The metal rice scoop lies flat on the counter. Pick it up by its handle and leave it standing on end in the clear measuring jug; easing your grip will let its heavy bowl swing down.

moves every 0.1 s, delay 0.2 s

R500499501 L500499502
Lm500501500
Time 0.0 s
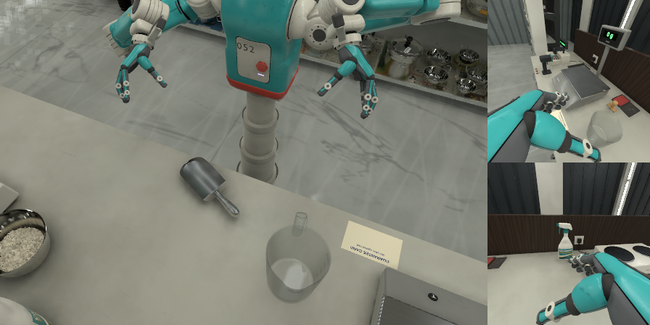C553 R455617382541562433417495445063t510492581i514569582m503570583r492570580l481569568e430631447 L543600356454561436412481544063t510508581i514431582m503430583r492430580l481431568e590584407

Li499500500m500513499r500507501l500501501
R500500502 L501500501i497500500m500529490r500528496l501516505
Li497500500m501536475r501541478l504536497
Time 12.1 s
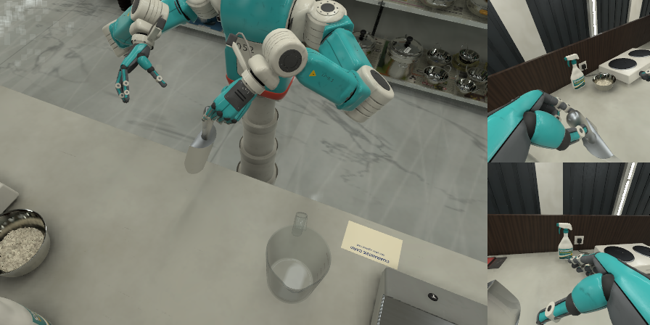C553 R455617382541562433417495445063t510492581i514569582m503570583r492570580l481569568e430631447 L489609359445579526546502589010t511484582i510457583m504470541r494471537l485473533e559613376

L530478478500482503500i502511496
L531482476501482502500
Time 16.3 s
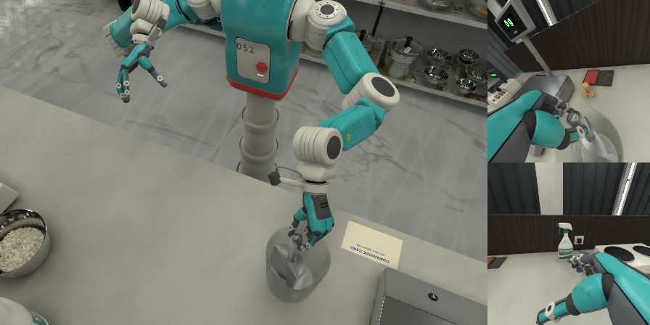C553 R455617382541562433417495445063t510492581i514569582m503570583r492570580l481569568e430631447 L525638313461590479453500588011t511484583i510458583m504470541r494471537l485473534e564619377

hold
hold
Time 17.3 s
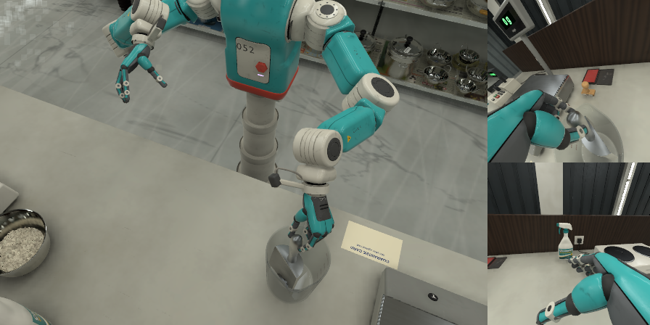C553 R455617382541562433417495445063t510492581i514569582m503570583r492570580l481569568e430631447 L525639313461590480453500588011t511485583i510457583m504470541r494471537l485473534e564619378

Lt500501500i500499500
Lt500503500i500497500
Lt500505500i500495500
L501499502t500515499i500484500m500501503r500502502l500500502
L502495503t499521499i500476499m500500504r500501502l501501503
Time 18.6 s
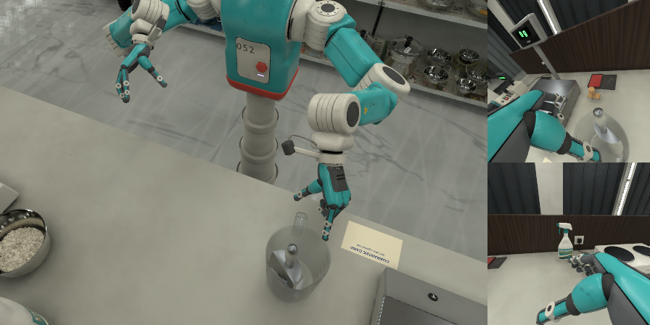C553 R455617382541562433417495445063t510492581i514569582m503570583r492570580l481569568e430631447 L530621318461590480453500588048t510509581i510430582m504471548r494473542l486474538e567612378

L507476508l501501501
L504486505
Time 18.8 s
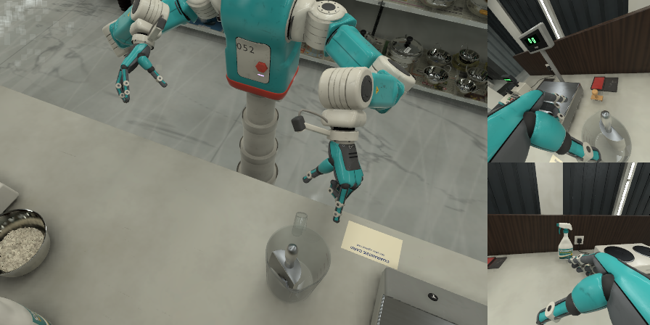C553 R455617382541562433417495445063t510492581i514569582m503570583r492570580l481569568e430631447 L532614320461590480453500588047t510508581i510430582m504471549r494473542l486474539e568609379

hold
hold
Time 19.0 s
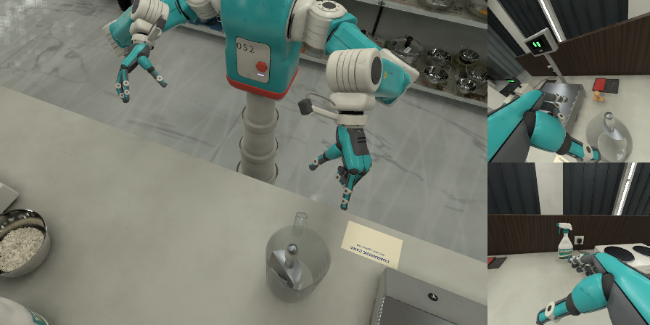C553 R455617382541562433417495445063t510492581i514569582m503570583r492570580l481569568e430630447 L534607322461590480453500588047t510507581i510430582m504471549r494474543l486474539e568606379

hold
hold
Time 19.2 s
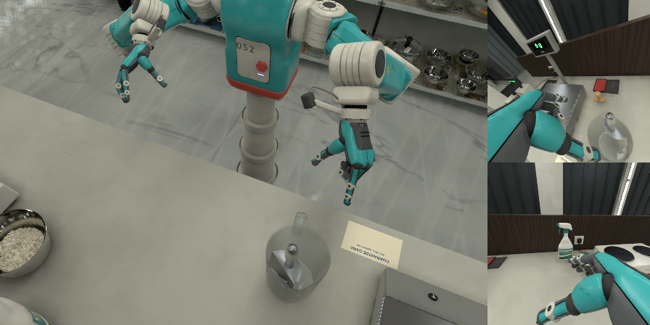C553 R455617382541562433417495445063t510492581i514569582m503570583r492570580l481569568e430630447 L534606322461590480453500588047t510507581i510430582m504471549r494474544l486475540e568605379

hold
L500500501
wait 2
L500500502
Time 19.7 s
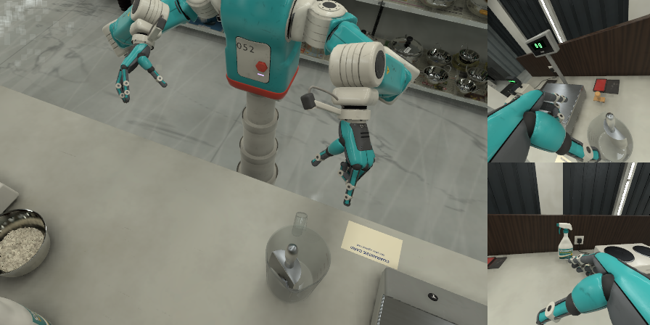C553 R455617382541562433417495445063t510492581i514569582m503570583r492570580l481569568e430630447 L534606322461590480453500588047t510507581i510430582m504471549r494474544l486475540e568605379

hold
hold
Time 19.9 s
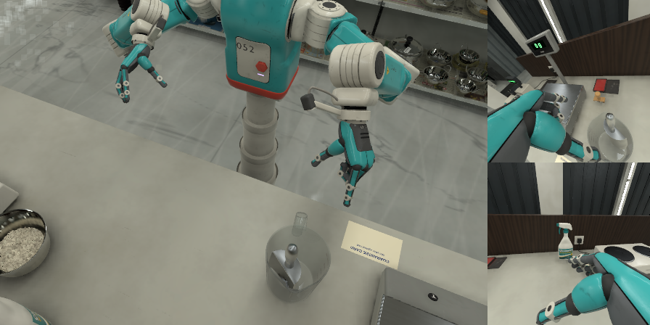C553 R455617382541562433417495445063t510492581i514569582m503570583r492570580l481569568e430630447 L534606322461590480453500588047t510507581i510430582m504471549r494474544l486475540e568605379

hold
hold
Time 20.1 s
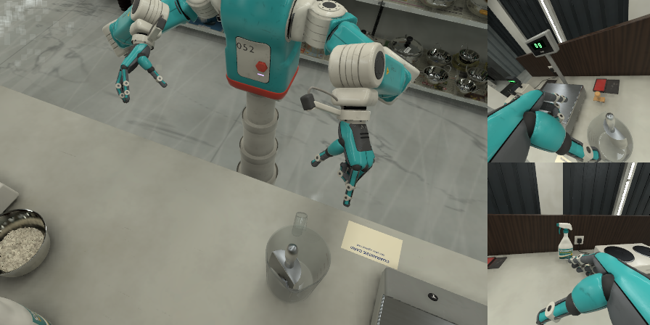C553 R455617382541562433417495445063t510492581i514569582m503570583r492570580l481569568e430630447 L534606322461590480453500588047t510507581i510430582m504471549r494474544l486475540e568605379

hold
hold
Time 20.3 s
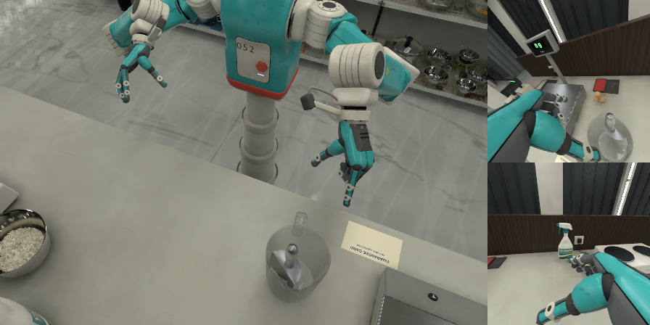C553 R455617382541562433417495445063t510492581i514569582m503570583r492570580l481569568e430630447 L534606322461590480453500588047t510507581i510430582m504471549r494474544l486475540e568605379

hold
hold
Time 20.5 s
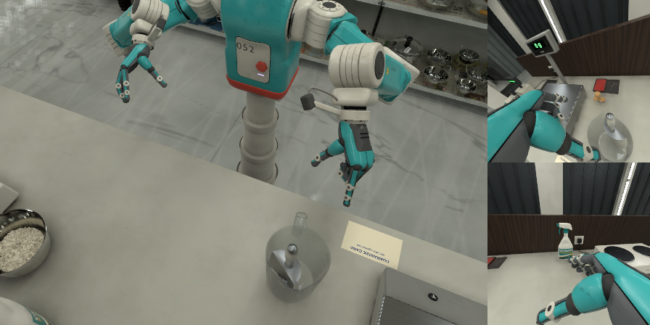C553 R455617382541562433417495445063t510492581i514569582m503570583r492570580l481569568e430630447 L534606322461590480453500588047t510507581i510430582m504471549r494474544l486475540e568605379

done
